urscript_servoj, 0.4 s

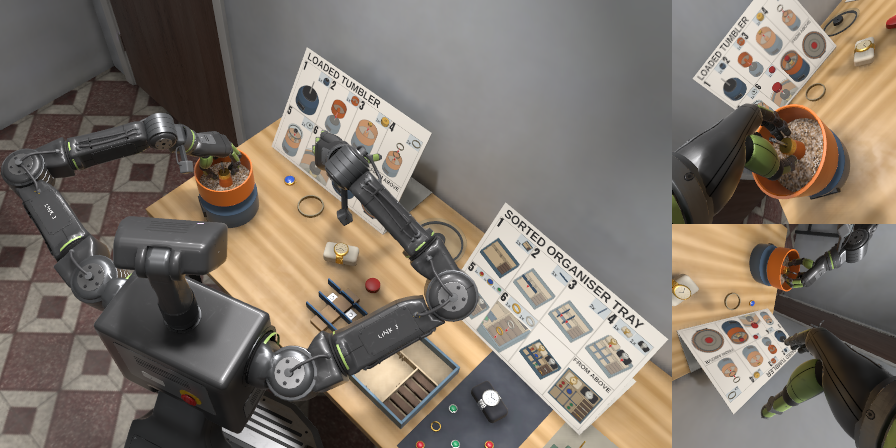R joints 114 43 -73 109 88 -74 -46, 497 -112 359, 82 -17 -55, -1 95 -31, 96, tips 15 -12 123, 21 106 124, 4 106 125, -13 107 122, -28 104 102. L joints 108 67 -100 114 91 -54 11, 476 225 144, 5 -2 -100, -79 61 -5, 31, tips 15 -24 124, 24 -70 125, 6 -70 126, -9 -40 64, -22 -39 57. Torso joints 318. Base. Camera -410 -533 1522, 51 26 -82, 44 -90 -1
servoj([1.9919, 0.7563, -1.2696, 1.8958, 1.5353, -1.2935, -0.7984]) # right
rq_move(0) # right
set_thumb([0.015, -0.012, 0.123]) # right
set_index([0.021, 0.106, 0.124]) # right
set_middle([0.004, 0.106, 0.125]) # right
set_ring([-0.013, 0.107, 0.122]) # right
set_little([-0.028, 0.104, 0.102]) # right
servoj([1.8795, 1.1662, -1.7426, 1.9846, 1.5960, -0.9400, 0.1851]) # left
rq_move(172) # left
set_thumb([0.015, -0.024, 0.124]) # left
set_index([0.024, -0.070, 0.125]) # left
set_middle([0.006, -0.070, 0.126]) # left
set_ring([-0.009, -0.040, 0.064]) # left
set_little([-0.022, -0.039, 0.057]) # left
set_torso([0.318])
set_base([0.000, 0.000, 0.0000])

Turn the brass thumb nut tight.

servoj([1.8809, 1.1633, -1.7481, 1.9669, 1.6420, -0.9321, 0.1127]) # left
rq_move(211) # left
set_thumb([0.015, -0.030, 0.124]) # left
set_index([0.024, -0.064, 0.125]) # left
set_middle([0.006, -0.066, 0.125]) # left
set_ring([-0.009, -0.040, 0.066]) # left
set_little([-0.022, -0.039, 0.060]) # left
set_base([0.000, 0.000, -0.0003])
